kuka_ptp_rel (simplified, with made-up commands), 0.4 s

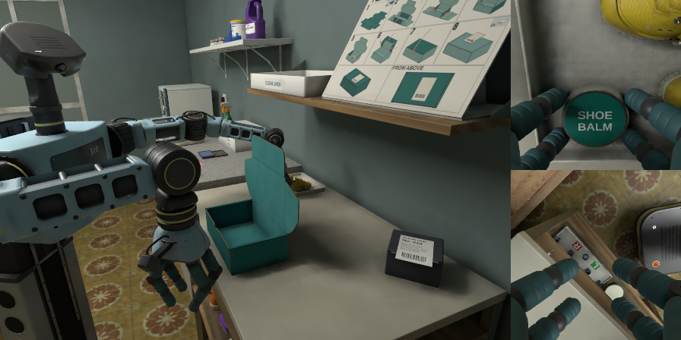R joints 115 60 -106 104 -77 92 52, 465 -273 1041, 0 0 -100, -99 17 0, 25, tips 19 -21 131, 19 21 131, -19 21 131, -19 -21 131. L joints 93 53 -110 51 -79 77 24, 554 496 901, 0 3 -100, 89 46 2, 44, tips 19 30 131, 19 -30 131, -19 -30 131, -19 30 131. Torso joints 695. Base. Camera 649 -687 1403, -14 94 -33, 99 14 -4

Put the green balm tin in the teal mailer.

R: GRIP(25.5)
L: PTP_REL {A1 0.03, A2 0.03, A3 -0.01, A4 0.07, A5 -0.01, A6 0.00, A7 0.03}
L: GRIP(22.9)
L: SET_thumb({thumb_x 0.0, thumb_y -7.4, thumb_z -1.7})
L: SET_index({index_x 0.0, index_y 10.6, index_z -2.1})
L: SET_middle({middle_x 0.0, middle_y 10.7, middle_z -2.1})
L: SET_ring({ring_x 0.0, ring_y -10.5, ring_z -2.2})
